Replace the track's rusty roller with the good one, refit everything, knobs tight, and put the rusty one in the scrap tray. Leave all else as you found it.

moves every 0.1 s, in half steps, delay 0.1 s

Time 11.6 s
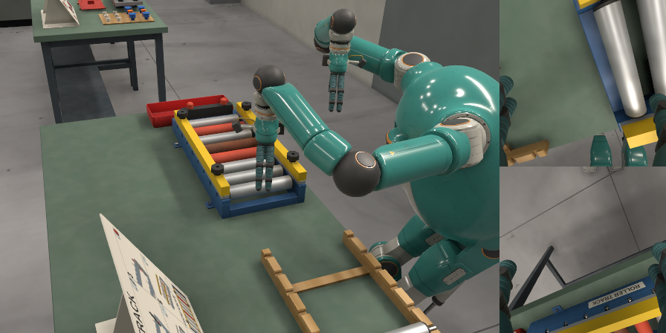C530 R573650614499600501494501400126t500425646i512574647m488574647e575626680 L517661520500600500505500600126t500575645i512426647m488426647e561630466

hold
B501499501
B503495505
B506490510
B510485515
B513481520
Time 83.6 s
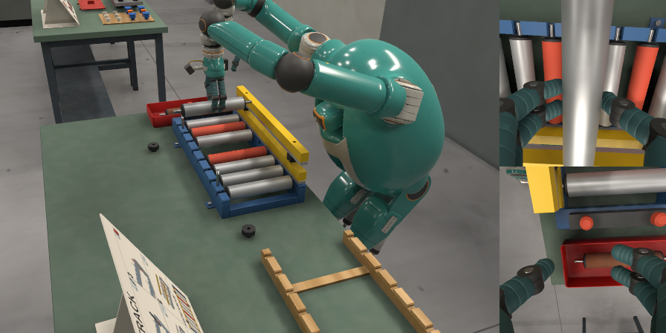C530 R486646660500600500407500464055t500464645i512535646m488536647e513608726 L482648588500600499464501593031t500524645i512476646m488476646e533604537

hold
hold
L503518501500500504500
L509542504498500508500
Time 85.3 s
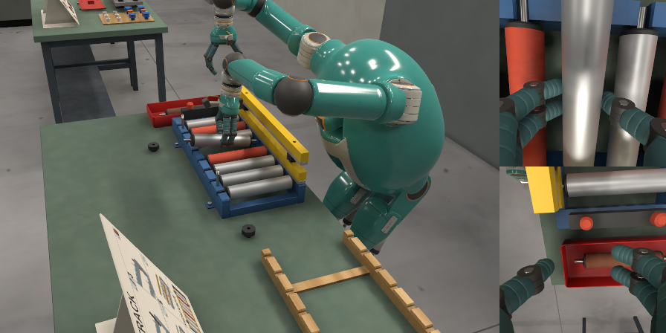C530 R486646660500600500407500464055t500464645i512535646m488536647e513608726 L488677591484598495464499593031t500524645i512476646m488476646e533615528

L523502508
L523502508
L523504508501500497500
L512512505505500488500
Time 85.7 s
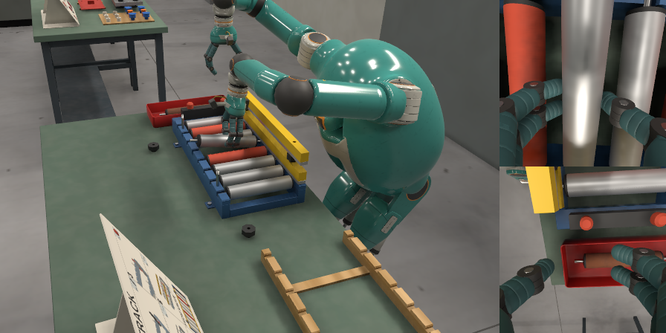C530 R486646660500600500407500464055t500464645i512535646m488536647e513608726 L492678592483598494464499593031t500524645i512476646m488476646e533615528

L501522502509500479500
L497524499509500479500
L497518499507500484500
L500508500504500491500
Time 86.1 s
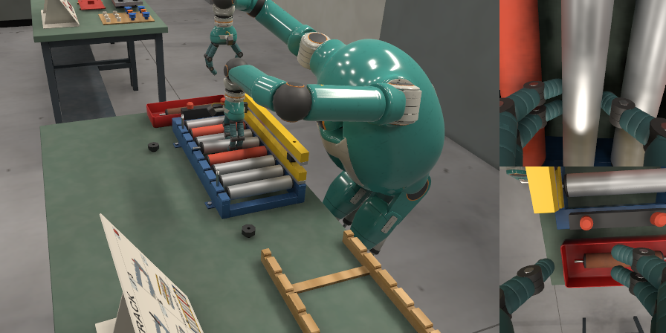C530 R486646660500600500407500464055t500464645i512535646m488536647e513608726 L494683593496600500463499593031t500524645i512476646m488476646e532621528

hold
hold
Rt500504500i500496500m500496500 L502502499t500477491i500520494m500520494
Ri500497500m500497500 L502502499500498500500t500492497i500507498m500507498
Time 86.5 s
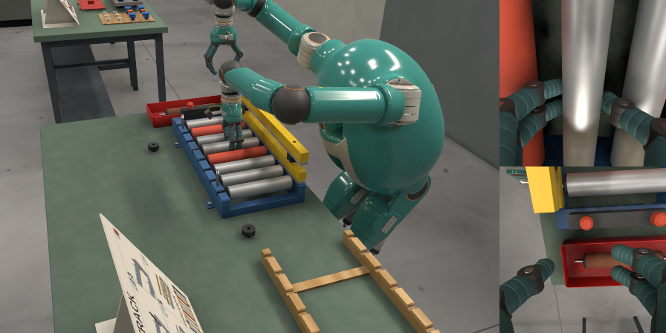C530 R486646660500600500407500464055t500464645i512535646m488536647e513608726 L494683593499600500464499593031t500524645i512476646m488476646e532621528

Rt500514497i500490498m500489498 Lt500501500i500499500m500499500
Rt500503500i500498500m500497500 Lt500502500i500498500m500498500
R500498500t500510498i500491499m500491499 Lt500502500i500497500m500497500
Rt500495502i500502501m500503501 L501502497
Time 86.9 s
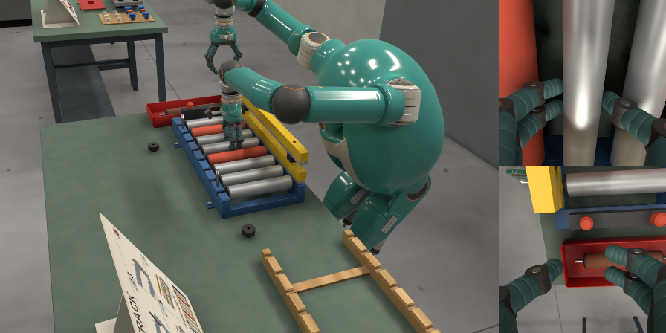C530 R486646660500600500407500464038t500473644i512529646m488528646e513608726 L494683593499600500463500593035t500526645i512475647m488474647e532621529

hold
R501500497 L501498497i500498500m500498500
R507502492m500502500 L501478497i500497500m500497500
R514504480t500499500 L501452497501504502500e507468496
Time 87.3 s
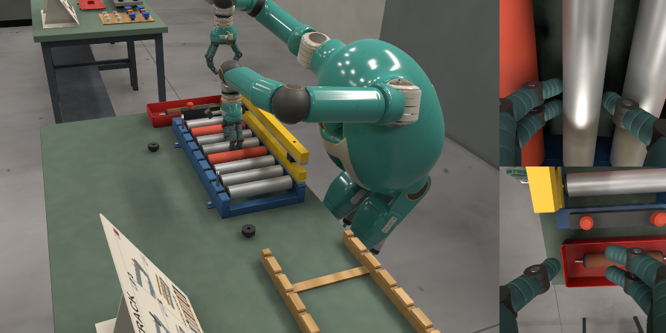C530 R486645660500600500407500464045t500469646i512530647m488531647e513608726 L494683593500600500463500593037t500527645i512473647m488473647e532620528

R524506466 L500420500500524500500i500499500m500499500e508454502
R534508451 L502398499499544498500t500501500e508448507
R539508443 L509394492499560498500
R540508441 L526404481499572498500
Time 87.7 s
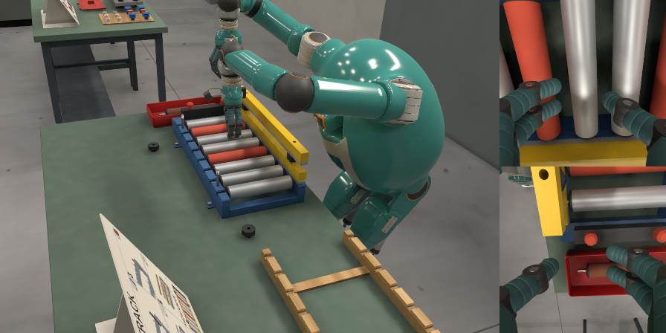C530 R492647651500600500407500464045t500468646i512530647m488531647e507608720 L494664592500600500485500599039t500528645i512472647m488471647e534610529

R540508441 L556430464500580500500t500501500
R542510440 L581464448500584500500
R542510440 L590488440501582497500
R540510441e467490441 L594498438501580497500
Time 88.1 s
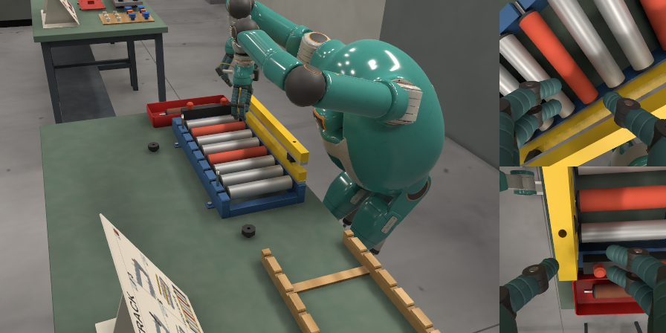C530 R500649640500600501407500464045t500468646i512530647m488531647e500608712 L505652585499600500537501593040t500529645i512472647m488471647e539607520

R539508443 L594504438499580498500
R537508447 L593504441499576498500
R527508459 L575504451501562497500
R516504475 L554502465501546497500e540506461
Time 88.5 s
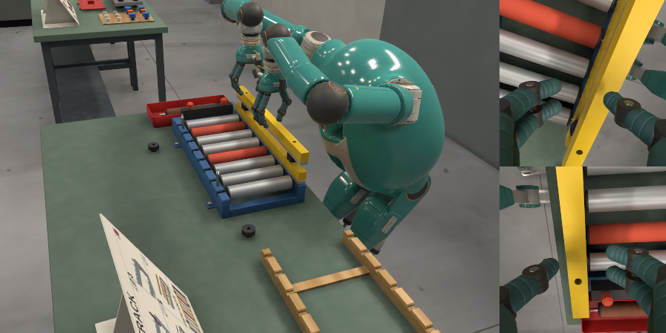C530 R508651627500600501407500464045t500468646i512530647m488531647e493607698 L526652572499600500583501556040t500529645i512472647m488471647e551610504

R507500489 L529502482499524498500
L509502495
hold
hold
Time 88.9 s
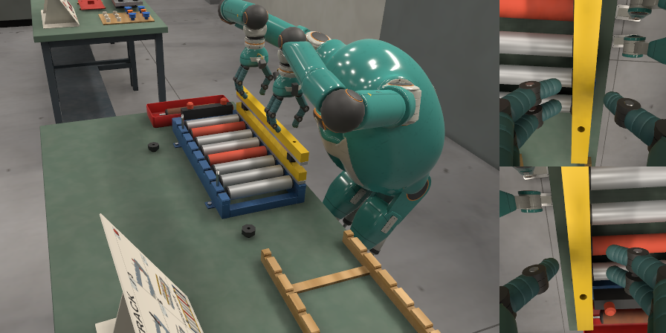C530 R511651624500600501407500464045t500468646i512530647m488531647e491606694 L533652567499600500593501537040t500529645i512472647m488471647e556610498

R502516499 L499514503t500503500i500498500m500498500
R504532500 L498530505
R504546502 L498546504
R503552501 L499554503
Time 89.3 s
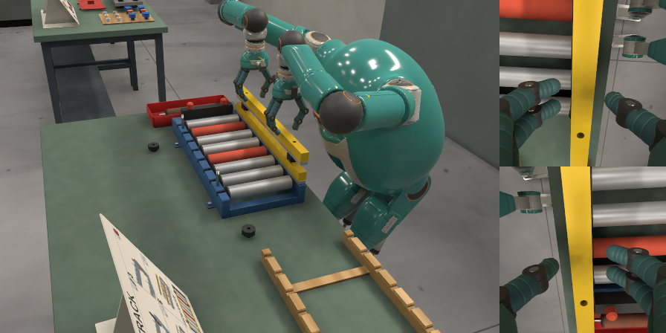C530 R511656624500600501407500464045t500468646i512530647m488531647e490609694 L533656568500600500593500537044t500531645i512470647m488470647e555614498

R502544499 L500546500
R500532500 L502532499
R501518502498500501500 L502518499
hold
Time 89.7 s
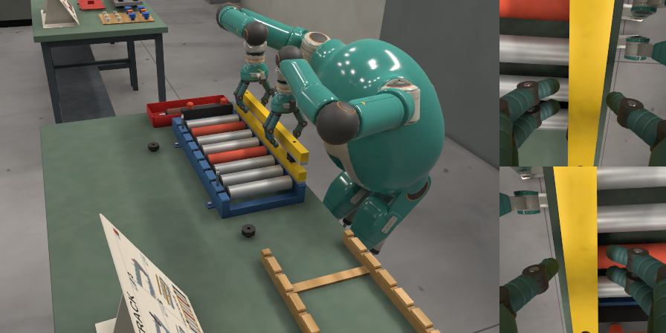C530 R511665624500600501407500464045t500468646i512530647m488531647e489613695 L533665567500600500593500537045t500532645i512470647m488470647e555618497

hold
hold
R498500501t500505500i500495500m500495500 Lt500496500i500505500m500505500
R498502501
R498502501t500506500i500495500m500495500 Lt500496500i500505500m500505500
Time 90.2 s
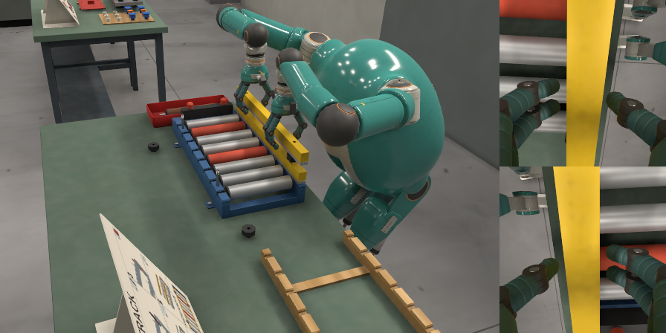C530 R511665624499600500407499464041t500470646i512528647m488529647e489613695 L533666567500600500593500537041t500530645i512472647m488472647e555619497

Rt500506500i500495500m500495500 Lt500496500i500505500m500505500
Rt500506500i500495500m500495500 Lt500496500i500505500m500505500
Rt500506500i500495500m500495500 Lt500496500i500505500m500505500
Rt500506500i500495500m500495500 Lt500496500i500505500m500505500
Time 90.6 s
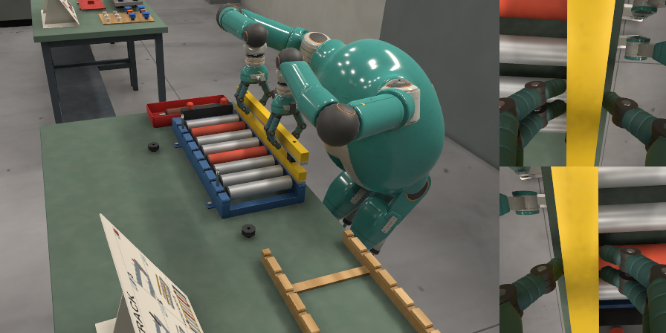C530 R511665624499600500407499464029t500477646i512523647m488524647e489613695 L533666567500600500593500537031t500526645i512477647m488477647e555618497

Rt500506500i500495500m500495500 Lt500496500i500505500m500505500
Rt500506500i500495500m500495500 Lt500496501i500505500m500505500
Rt500500499i500495500m500495500 Lt500496501i500505500m500505500
Rt500505498i500497499m500497499 Lt500496500i500500499m500500499
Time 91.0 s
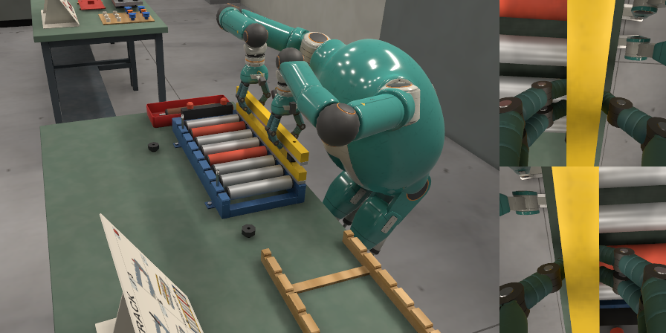C530 R511665624500600500407500464019t500482646i512518647m488518647e489613695 L533666567500600500593500537021t500521645i512482647m488482647e555618497

Rt500515494i500491496m500491496 Lt500499499i500502499m500502499
Rt500524490i500485494m500485494 Lt500491496i500508497m500508497
Rt500525488i500483493m500483493 Lt500482493i500515495m500516495
Ri500482493 Lt500477489i500519492m500519492
hold
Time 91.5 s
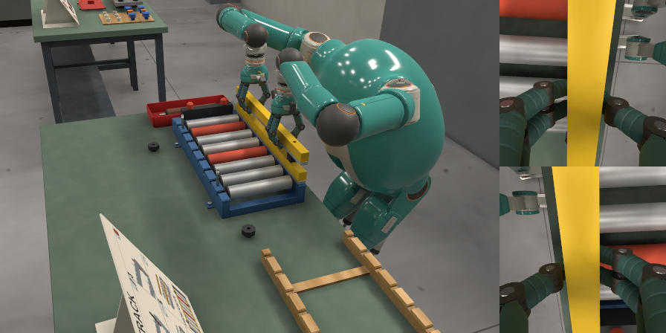C530 R511665624499600500407500464016t500484645i512517646m488517646e489613695 L533666567500600500593500537016t500518645i512484646m488484646e555619497

hold
R499484498 L500484500
R494472497 L495472498t500479490
R471472489 L470472487
